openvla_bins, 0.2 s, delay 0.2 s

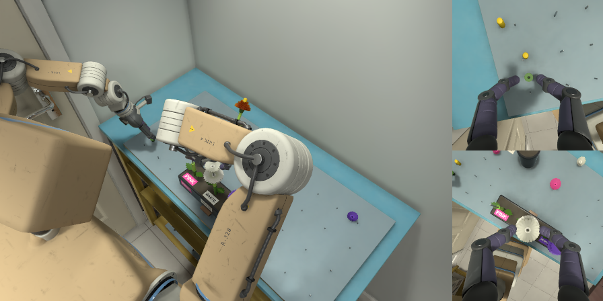R -37 36 880, 13 34 93, 96 19 -21, 38, tips 0 -27 146, 0 28 147. L -268 -64 1172, 32 44 84, 56 63 -54, 28, tips 0 23 146, 0 -22 146. Base. Camera 917, -4 -63 -78

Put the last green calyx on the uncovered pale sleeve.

128 131 131 128 128 128 47 128 128 128 128 128 128 130 134 135 128 128 128 56 128 128 128 128 128 128 128 128 128
